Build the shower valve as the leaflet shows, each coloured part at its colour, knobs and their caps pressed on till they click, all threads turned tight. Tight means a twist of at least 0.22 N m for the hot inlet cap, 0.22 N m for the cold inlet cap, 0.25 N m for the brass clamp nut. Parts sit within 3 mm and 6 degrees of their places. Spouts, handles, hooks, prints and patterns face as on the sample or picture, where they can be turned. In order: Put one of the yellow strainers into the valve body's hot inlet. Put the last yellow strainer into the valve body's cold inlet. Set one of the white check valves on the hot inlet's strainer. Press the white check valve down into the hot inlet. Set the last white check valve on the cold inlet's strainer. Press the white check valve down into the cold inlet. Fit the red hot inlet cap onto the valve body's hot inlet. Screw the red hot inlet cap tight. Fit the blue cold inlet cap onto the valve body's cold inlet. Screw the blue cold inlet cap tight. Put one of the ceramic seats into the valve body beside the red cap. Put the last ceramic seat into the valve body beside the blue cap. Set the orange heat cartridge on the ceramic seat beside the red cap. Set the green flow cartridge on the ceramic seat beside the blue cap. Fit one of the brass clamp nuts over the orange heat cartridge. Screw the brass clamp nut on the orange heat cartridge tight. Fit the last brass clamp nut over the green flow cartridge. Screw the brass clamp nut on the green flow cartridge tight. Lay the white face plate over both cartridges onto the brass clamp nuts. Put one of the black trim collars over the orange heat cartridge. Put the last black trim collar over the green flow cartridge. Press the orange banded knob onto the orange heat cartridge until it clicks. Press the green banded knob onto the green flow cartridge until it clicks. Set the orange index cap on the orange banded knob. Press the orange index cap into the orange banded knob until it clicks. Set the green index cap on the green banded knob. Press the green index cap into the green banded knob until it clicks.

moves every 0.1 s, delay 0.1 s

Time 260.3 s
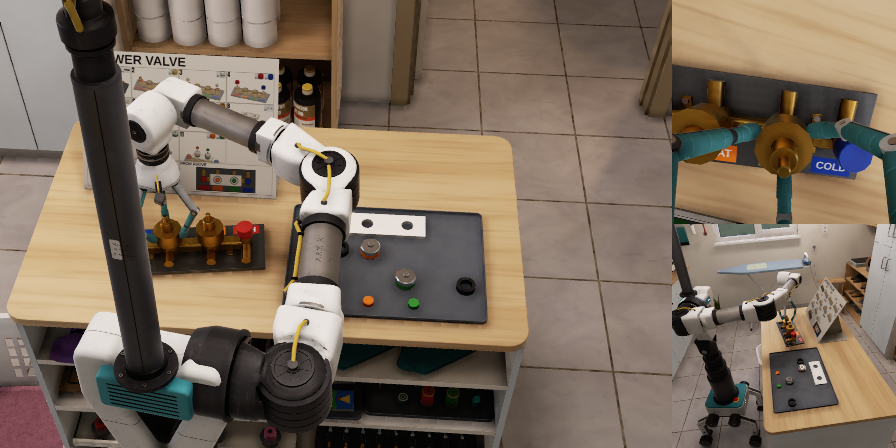C548 R418863570500600500406500533050t500469699i527516699m473516699e499792532

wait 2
Rt500506499i491496498m508494498
Rt500499500i500500501m500500501
Ri501500500m499500500
Rt500499500i501501500m499501500
Rt500498500i501501499m498501499
Rt500497500i502501500
Rt500497500i503502500m498501500
Rm498501500
hold
Rt500499500
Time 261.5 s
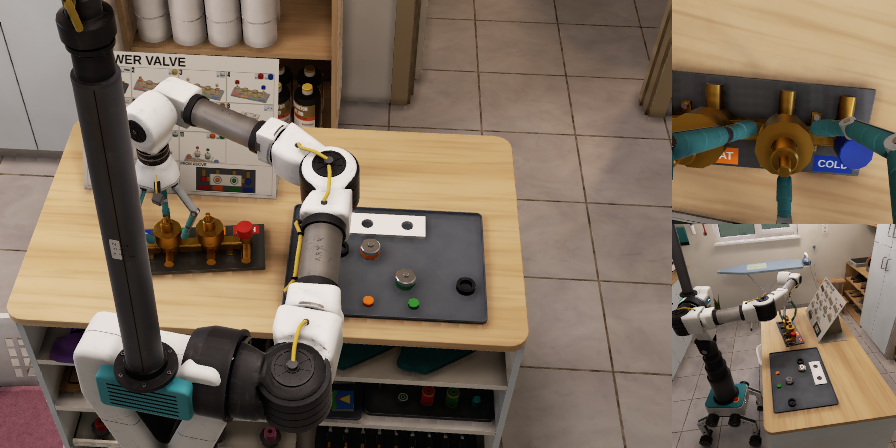C548 R418863570500600500406500535060t500464699i532518700m468519699e499792532

R498499500500487500500
R498499500500463500500
R499499499500441500500
R499499499500428500500
R499499499500424500500
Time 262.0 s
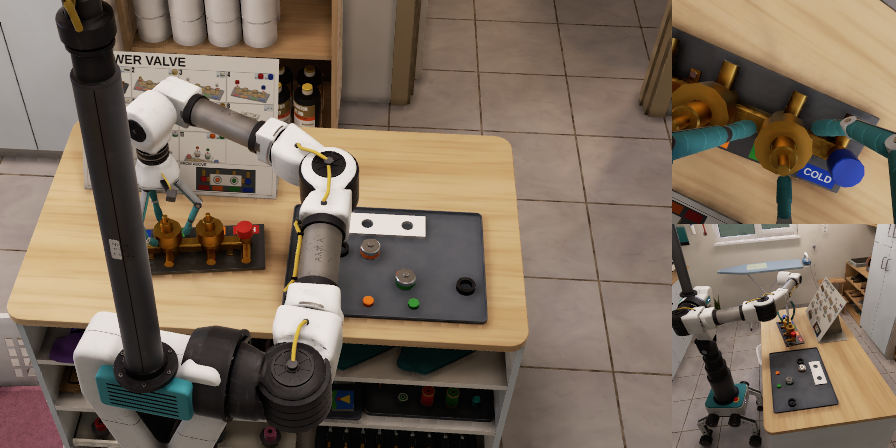C548 R418863570500600500400500493061t500463699i532519700m468519699e499793532

R499499499500423500500
R499499499500423500500
R499499499500423500500
R499499499501423500500
R498499499501422500500
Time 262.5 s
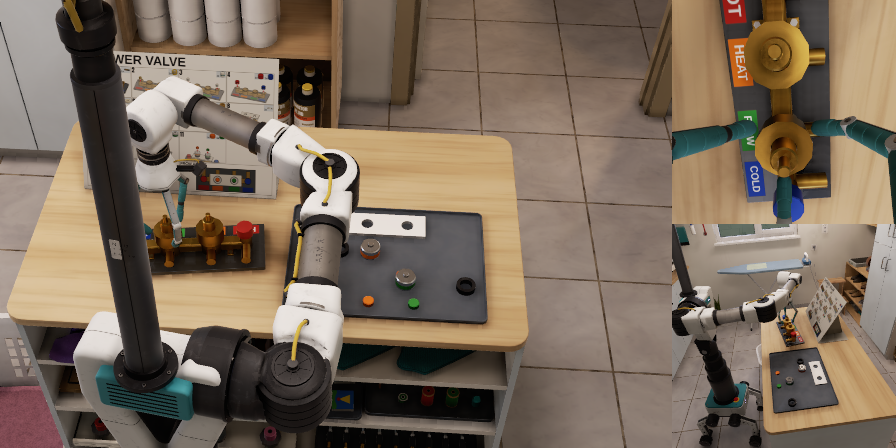C548 R418863570500600499460500408061t500463699i532519700m468519699e499794533

R498499499500422500500
R499499499500422500500
R499500500500423500500
R499500500500423500500
R499499499500423500500
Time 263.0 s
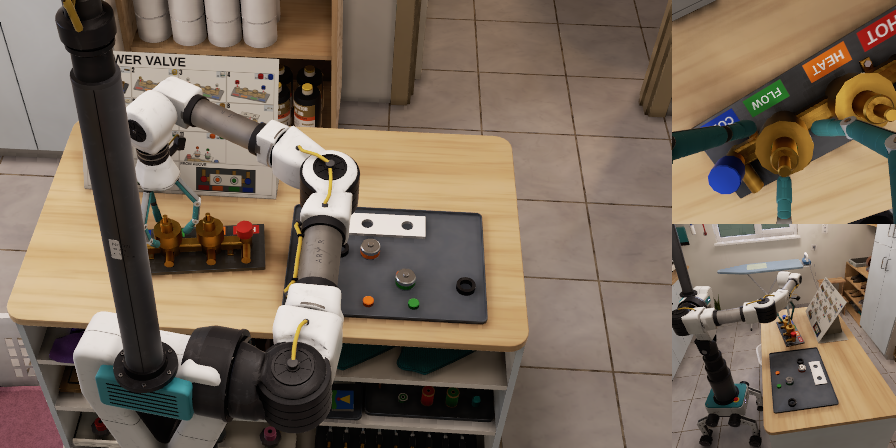C548 R418863570500600500564500424061t500463699i532519700m468519699e499795533

R499499499500423500500
R499499499500423500500
R499499499500422500500
R499499499500435500500
R499499499500459500500
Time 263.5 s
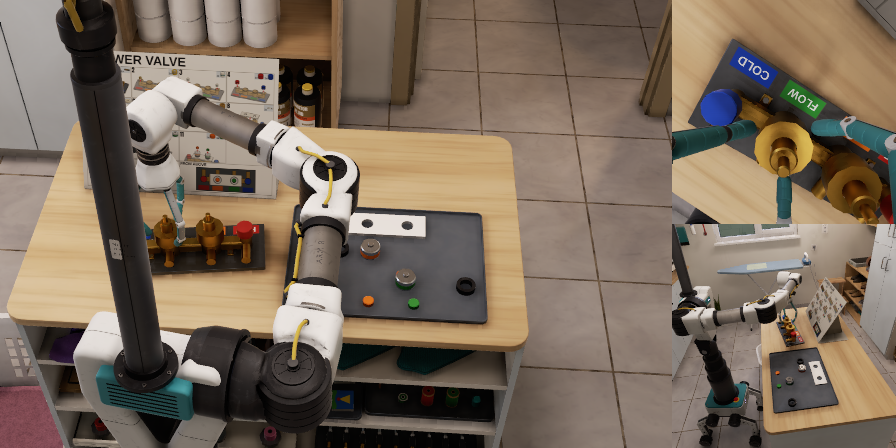C548 R418863570500600500597500523061t500463699i532519700m468519699e499795533

hold
hold
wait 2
Rt500502500i498498500m502499500
Rt500505500i496497500m504497500
Ri496497500
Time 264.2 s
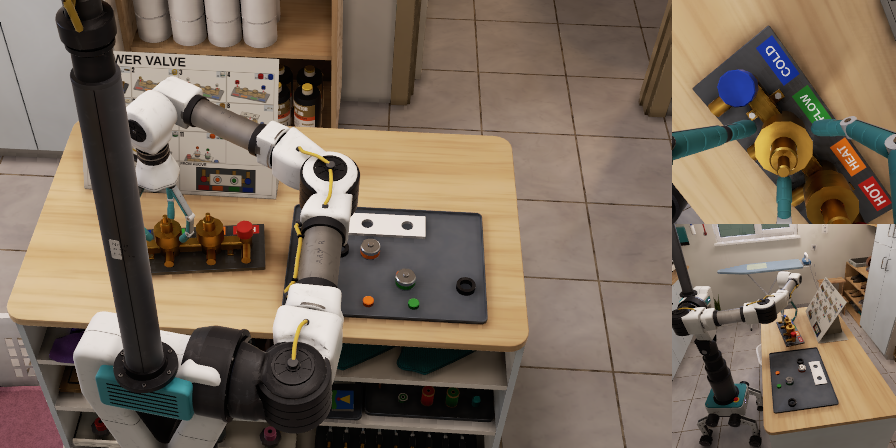C548 R418863570500600500589500546061t500463699i532518700m468519699e499795533

Rt500505500i495498500m504498500
Rt500499500i499500500m504498500
Rt500503499i496498499
Rt500510498i488493497m511493497
Rt500516496i480488494m518489494
R498499499500504500500t500517496i478487494m521488494
R498499499500524500500
R499499499500548500500
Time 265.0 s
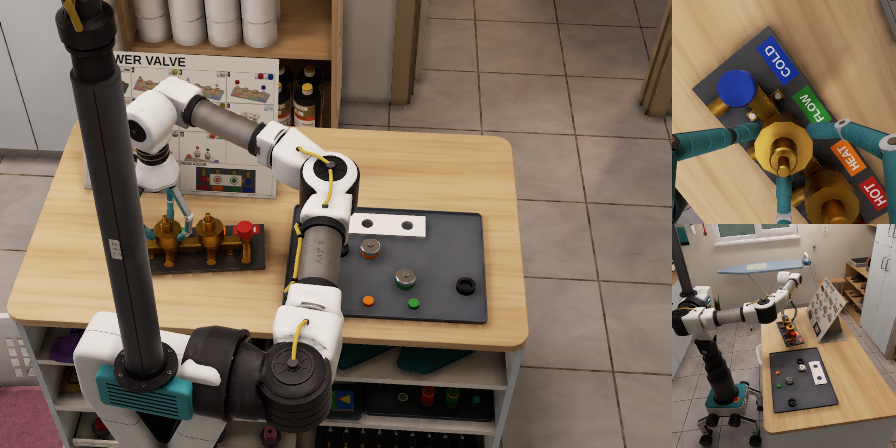C548 R418863570500600500589500545050t500468699i527515699m473516699e499795533

R499499499500566500500m520487494
R499499499500574500500
R499499499500576500500
R498499499500577500500
R498499499500577500500i478489493m519486494
